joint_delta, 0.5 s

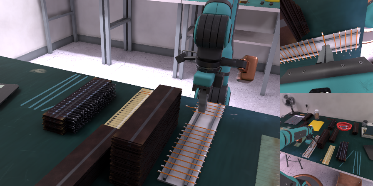R joints -2 -18 133 0 65 -85, 441 11 55, 0 0 -100, -100 6 0, 2. Camera 1165 100 470, -82 -33 -47, -37 93 1

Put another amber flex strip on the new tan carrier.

R649446527498530353498
